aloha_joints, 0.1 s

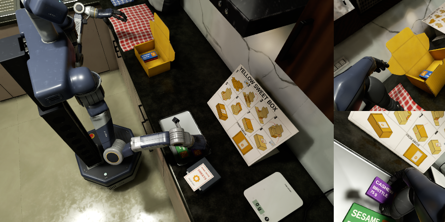R joints 84 39 -55 87 42 -72 -15, 455 -503 19, 0 0 -100, 98 -18 0, 47, tips 16 16 124, 21 78 125, 3 78 125, -13 77 122, -28 74 110. L joints 92 27 -33 108 89 -90 -49, 397 379 193, 54 -29 -79, -70 37 -61, 96, tips 15 12 123, 21 -105 124, 4 -106 126, -13 -107 122, -28 -105 102. Torso joints 598. Base. Camera 114 -841 1067, 25 48 -84, 89 -46 0
[1.610, 0.463, -0.579, 1.886, 1.557, -1.579, -0.858, 1.00, 0.015, 0.012, 0.123, 0.021, -0.105, 0.124, 0.004, -0.106, 0.126, -0.013, -0.107, 0.122, -0.028, -0.105, 0.102, 1.473, 0.673, -0.960, 1.516, 0.727, -1.264, -0.255, 0.49, 0.016, 0.016, 0.124, 0.021, 0.078, 0.125, 0.003, 0.078, 0.125, -0.013, 0.077, 0.122, -0.028, 0.074, 0.110, 0.598, 0.000, 0.000, 0.000]

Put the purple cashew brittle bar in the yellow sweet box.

[1.611, 0.463, -0.578, 1.886, 1.557, -1.579, -0.858, 1.00, 0.015, 0.012, 0.123, 0.021, -0.105, 0.124, 0.004, -0.106, 0.126, -0.013, -0.107, 0.122, -0.028, -0.105, 0.103, 1.471, 0.688, -0.950, 1.533, 0.735, -1.290, -0.242, 0.34, 0.016, 0.037, 0.120, 0.021, 0.065, 0.123, 0.004, 0.071, 0.123, -0.012, 0.074, 0.121, -0.028, 0.074, 0.110, 0.598, 0.000, 0.000, 0.000]
